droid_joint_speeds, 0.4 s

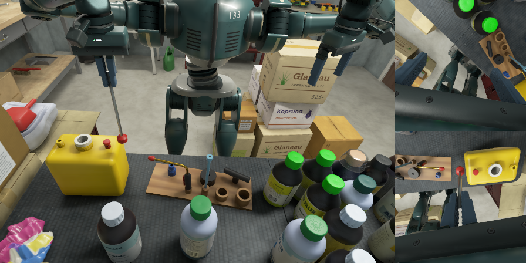R joints 116 57 -91 106 -70 106 -135, 409 -267 441, 0 0 -100, 11 -99 0, 7. L joints 121 73 -90 122 -66 110 -95, 327 307 439, 1 0 -100, 52 -85 0, 110. Torso joints 444. Base. Camera 908 -79 731, -75 5 -66, 1 100 6

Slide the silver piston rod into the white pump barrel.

[-0.02, 0.44, 0.07, -0.09, -0.16, 0.21, -0.52, 1.00, 0.00, 0.00, 0.00, 0.00, 0.00, 0.00, 0.00, 0.00, 0.000, 0.000, 0.000, 0.000]
